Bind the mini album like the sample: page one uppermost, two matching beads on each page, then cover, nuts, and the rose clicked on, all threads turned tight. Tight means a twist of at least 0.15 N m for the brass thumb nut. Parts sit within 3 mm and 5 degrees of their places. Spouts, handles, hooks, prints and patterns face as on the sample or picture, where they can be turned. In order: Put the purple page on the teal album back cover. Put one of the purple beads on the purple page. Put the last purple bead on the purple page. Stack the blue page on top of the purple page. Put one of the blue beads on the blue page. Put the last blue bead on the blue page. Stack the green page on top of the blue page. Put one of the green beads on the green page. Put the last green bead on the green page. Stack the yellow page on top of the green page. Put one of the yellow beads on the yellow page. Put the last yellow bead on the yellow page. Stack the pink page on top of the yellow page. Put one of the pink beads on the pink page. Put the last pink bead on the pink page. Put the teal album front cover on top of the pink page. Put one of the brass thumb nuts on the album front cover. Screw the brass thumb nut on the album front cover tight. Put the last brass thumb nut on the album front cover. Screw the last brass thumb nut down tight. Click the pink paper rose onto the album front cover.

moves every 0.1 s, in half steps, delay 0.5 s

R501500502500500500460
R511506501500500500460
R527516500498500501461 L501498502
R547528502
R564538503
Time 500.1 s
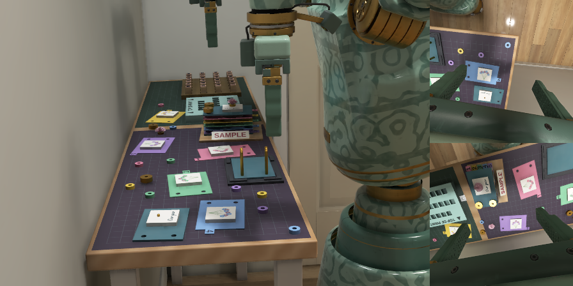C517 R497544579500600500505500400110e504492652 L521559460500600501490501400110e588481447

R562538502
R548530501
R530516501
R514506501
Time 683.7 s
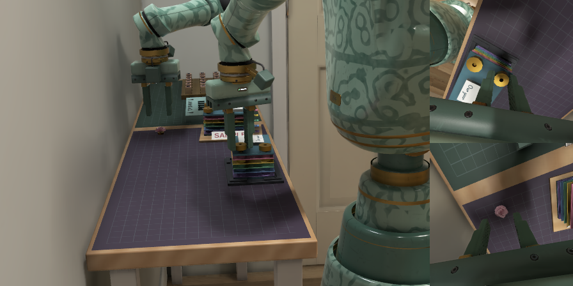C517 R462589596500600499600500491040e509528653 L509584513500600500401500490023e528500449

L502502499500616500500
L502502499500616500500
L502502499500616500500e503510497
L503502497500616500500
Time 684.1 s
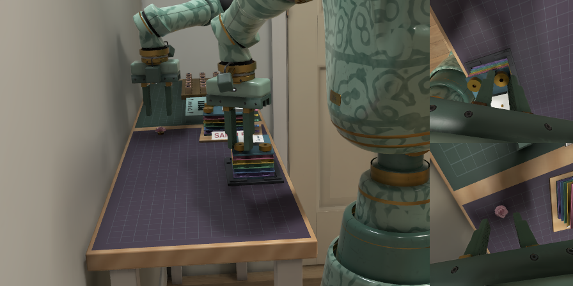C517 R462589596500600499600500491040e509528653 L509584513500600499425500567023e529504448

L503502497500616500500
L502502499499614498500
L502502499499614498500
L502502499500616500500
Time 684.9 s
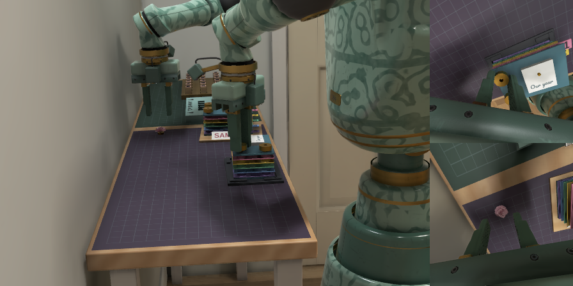C517 R462589596500600499600500491040e509528653 L509584513499600498574502568023e531509447

hold
hold
L500500500500500500510
L500500500500496500500
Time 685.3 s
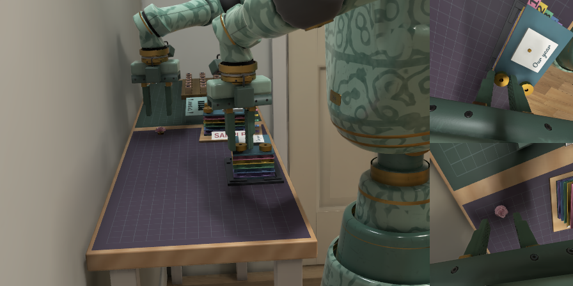C517 R463589596500600499600500491040e509528653 L509584513498600499599502515023e532512446

L501500502500472500500
L501500502500442500500
L500498500500414500500
L500498500500396500500
L500498500500386500500
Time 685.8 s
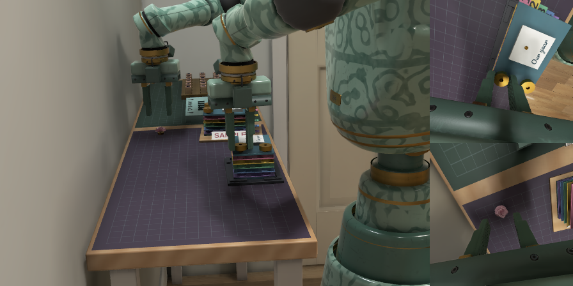C517 R462589596500600499600500491040e509528653 L509584513498600499599502512033e532512446

L501500502500384500500
L500498500498382501500
L500498500498382501500
L501498502500384500500
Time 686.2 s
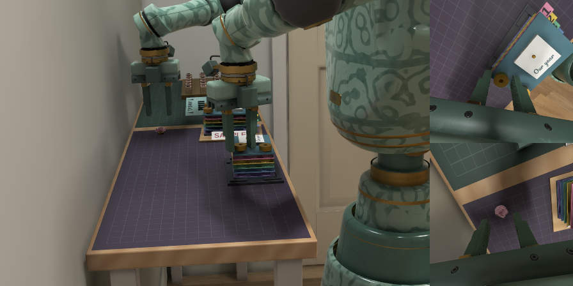C517 R462589596500600499600500491040e509528653 L509584513499600499583502556033e531510447

L501500502500384500500
L500500500500384500500
L500498500500384500500
L500498500500382500500
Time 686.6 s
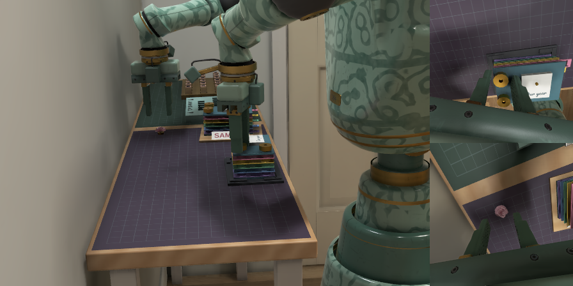C517 R462589596500600499600500491040e509528653 L509584513499600499513501599033e530507448

L501498502500384500500e494478508
L500498500500382500500
L501500502500384500500
L500500500500384500500
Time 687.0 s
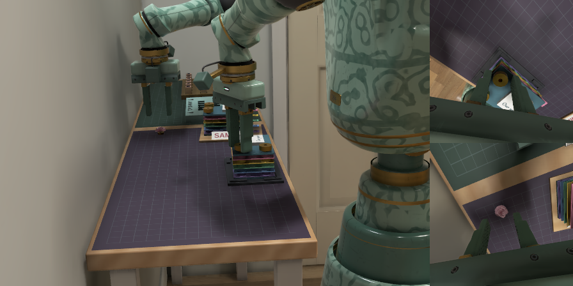C517 R462589596500600499600500491040e509528653 L509584513499600499434500575033e529504448

L502500499500384500500
L500498500501384502500
L501498502500382500500
L501498502502382499500
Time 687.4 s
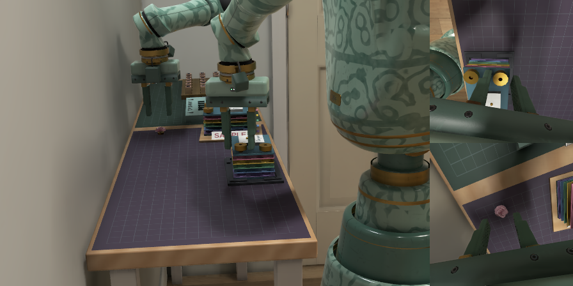C517 R462589596500600499600500491040e509528653 L509584513499600499400499500033e528500450

L500500500502384499500
L500498500500384500500
L500498500500384500500
L503498500500384500500
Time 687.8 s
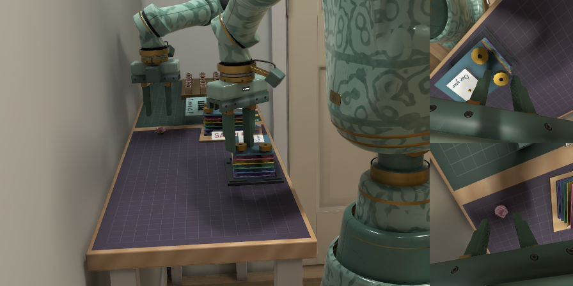C517 R462589596500600499600500491040e509528653 L509584513499600500434499425033e527496451

L503500500500386500500
L500500500501408502500
L500498500501432502500
L500498500500462500500
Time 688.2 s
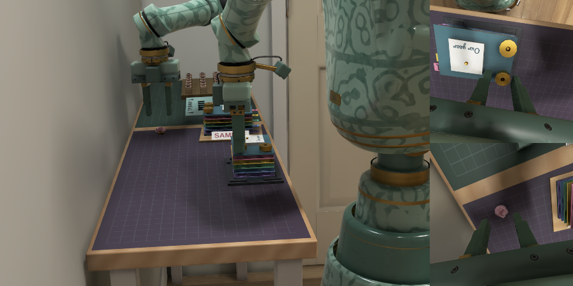C517 R462589596500600499600500491040e509528653 L509584513499600500513500401033e526493453

L501500502500486500467
hold
hold
L500498500
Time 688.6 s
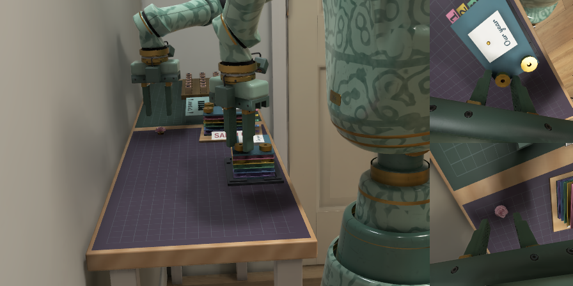C517 R462589596500600499600500491040e509528653 L509584513498600500576501435033e526490454

L500498500500506500500
L500498500500530500500
L500498500500558500500
L500498500500586500500
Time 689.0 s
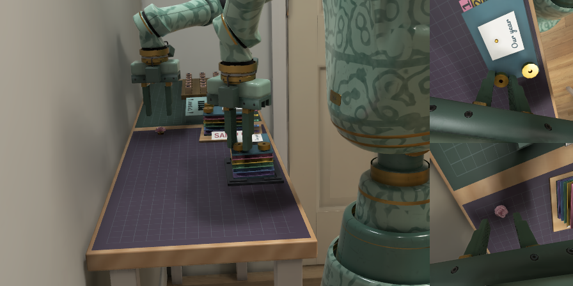C517 R463589596500600499600500491040e509528653 L509584513498600500583502444023e526490455

L500498500500606500500
L500500500498618501500
L500500500498620501500
L500500500498618501500
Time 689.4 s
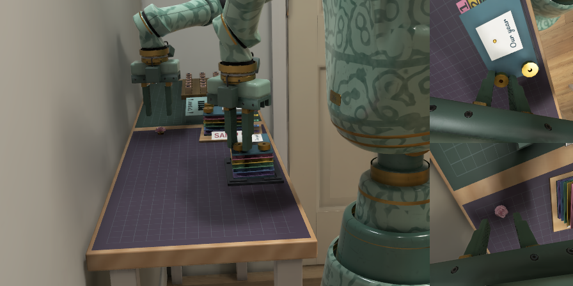C517 R462589596500600499600500491040e509528653 L509584513498600500574501432023e526491454

L500500500500620500500
L500500500500618500500
L501500502498620501500
L501500502498618501500
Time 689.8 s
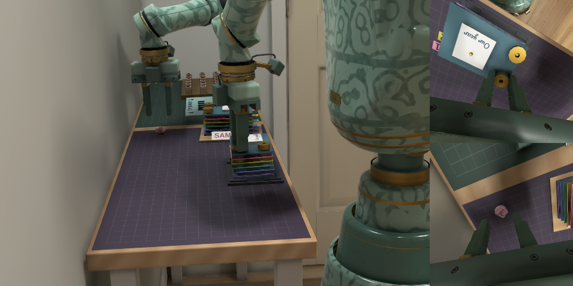C517 R462589596500600499600500491040e509528653 L509584513499600500506500400023e527494452

L501500502498620501500
L501500502500620500500
L501500502500618500500
L501500502500618500500
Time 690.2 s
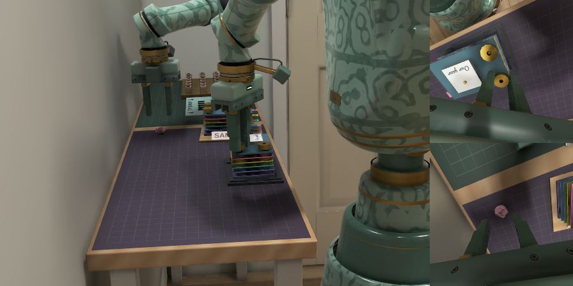C517 R463589596500600499600500491040e509528653 L509584513499600500428500431022e528498450

L501500502500618500500
L501500502500620500500
L501500502500618500500
L503500500500618500500
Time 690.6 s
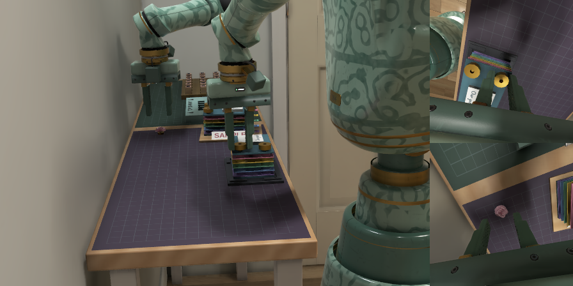C517 R462589596500600499600500491040e509528653 L509584513499600500401499511022e528501449

L502500499500618500500
L502500499500620500500e503510497
L502500499498618501500
L500500500500620503500
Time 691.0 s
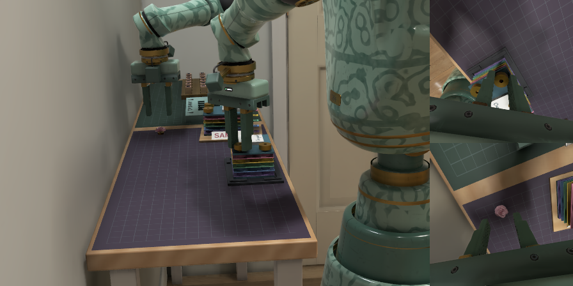C517 R462589596500600499600500491040e509528653 L509584513499600499444500583022e529505448

L500500500500620500500
L502500499500618500500
L502500499500614500500
L502500499500596500500
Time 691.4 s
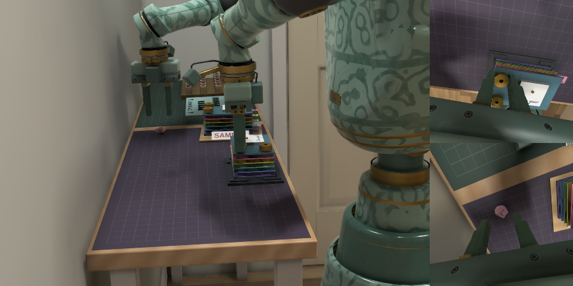C517 R462589596500600499600500491040e509528653 L509584513499600499526501597022e530508447

L500500500500568500500
L500500500500538500500
hold
hold
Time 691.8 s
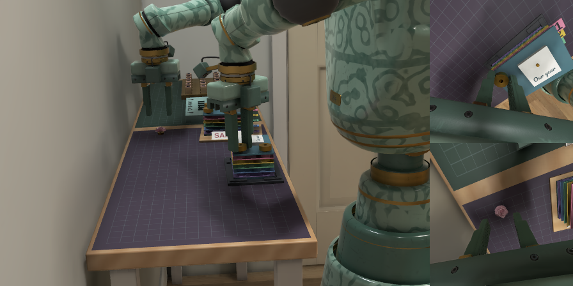C517 R462589596500600499600500491040e509528653 L509584513499600499590502543022e531511446

hold
L500500500500500500510
hold
hold
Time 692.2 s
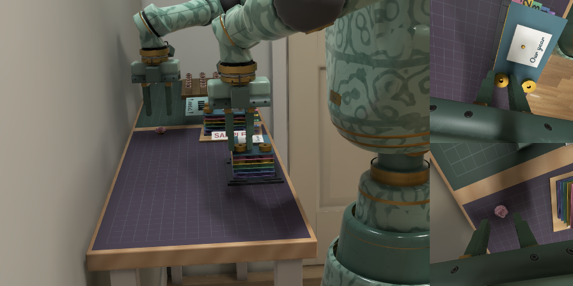C517 R462589596500600499600500491040e509528653 L509584513499600499600501501022e532513446

L503498500
L503498500500484500500
L500498500500456500500
L500500500500426500500
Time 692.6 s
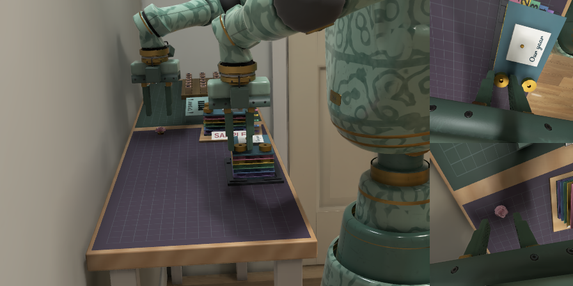C517 R462589596500600499600500491040e509528653 L509585513499600499600501501032e532513446

L501500502500400500500
L501498502498386501500
L500498500498382501500
L501498502500380500500
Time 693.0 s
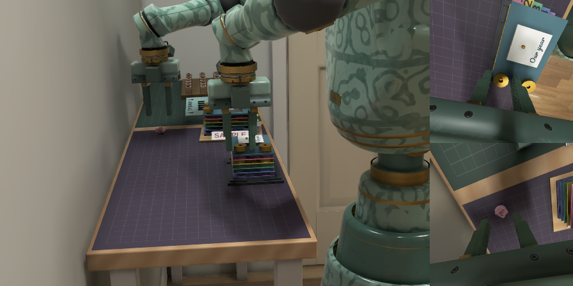C517 R462589596500600499600500491040e509528653 L509584513499600499599501515032e532512446

L501498502501380502500
L500500500500382500500
L500500500500382500500
L500498500500380500500e494478505
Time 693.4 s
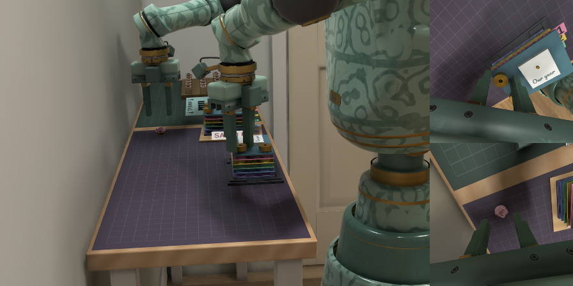C517 R462589596500600499600500491040e509528653 L509584513499600499560502580032e530509447

L503498500500380500500
L501498502500380500500
L501500502500380500500
L500498500500382500500
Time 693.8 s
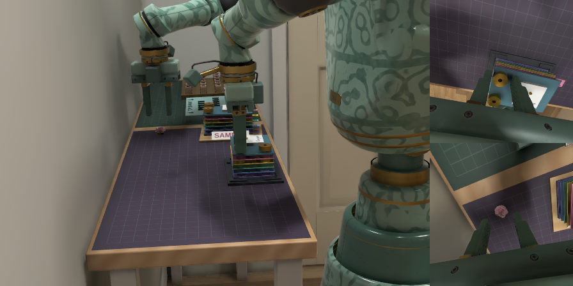C517 R462589596500600499600500491040e509528653 L509585513499600499477501597032e530506448

L500498500500382500500
L500498500500382500500
L500500500500382500500
L500500500502382499500
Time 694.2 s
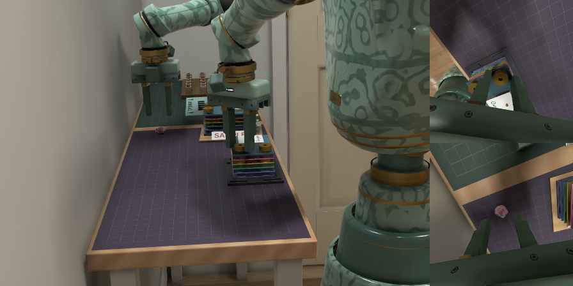C517 R462589596500600499600500491040e509528653 L509584513499600499411500545032e528502449

L500498500502382499500
L503498500500380500500
L501498502500380500500
L501500502500380500500
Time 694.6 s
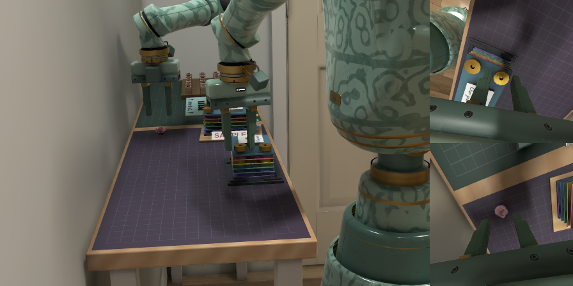C517 R462589596500600499600500491040e509528653 L509585513499600500408499461032e528499450

L500500500500380500500
L502498499500382500500
L500498500501380502500
L500498500501394502500
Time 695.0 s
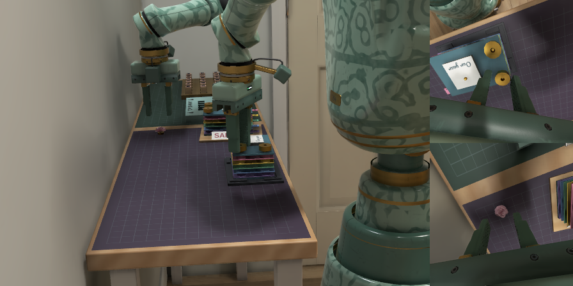C517 R462589596500600499600500491040e509528653 L509584513499600500470500405032e527496451

L501500502502418499500
L502500499502446499500
L500498500500476500500
L500498500500494500467
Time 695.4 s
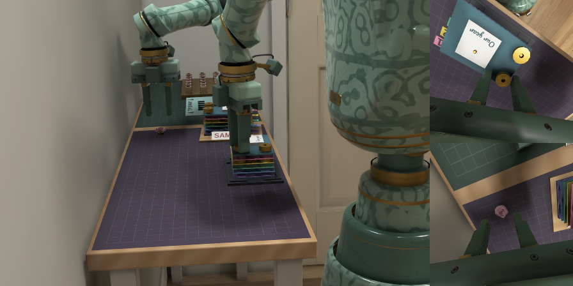C517 R462589596500600499600500491040e509528653 L509584513498600500554501416032e526492453

hold
L501500502
hold
L500500500500516500500
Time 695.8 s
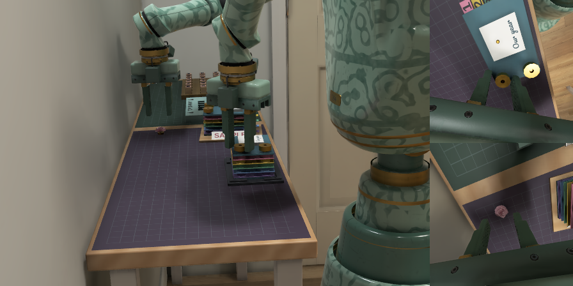C517 R462589596500600499600500491040e509528653 L509584513498600500584501446032e526490454

L500498500500544500500
L500500500500574503500
L500500500500600503500
L500500500498616501500
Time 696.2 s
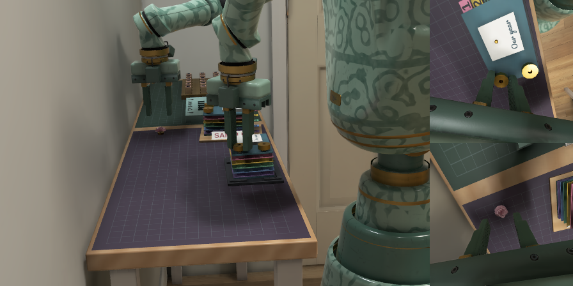C517 R462589596500600499600500491040e509528653 L509584513499600500584501446023e526490454

L498500501500620500500
L498500501500620500500
L500500500498618501500
L500500500498620501500
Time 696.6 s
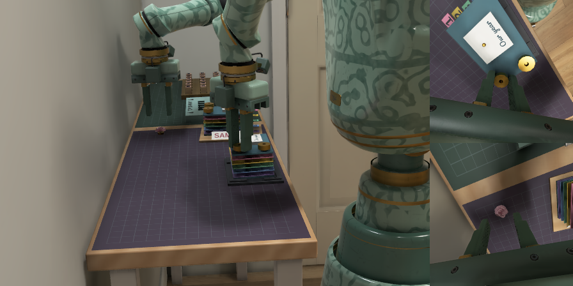C517 R463589596500600499600500492040e509528653 L509584513498600500549501413023e526492453

L498500501498620501500
L500500503500620500500
L500500503500620500500
L500500503500620500500
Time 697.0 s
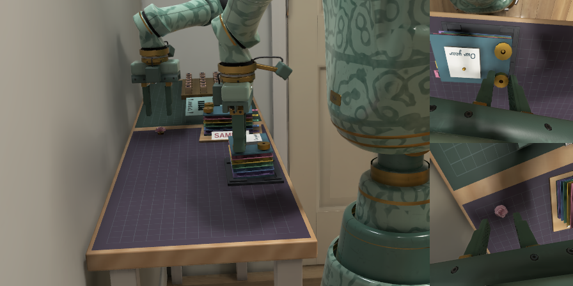C517 R463589596500600499600500491040e509528653 L509584513499600500465500406023e527496451

L501500502501620502500
L503502503501620502500
L503500503500620500500
L503500503500620500500
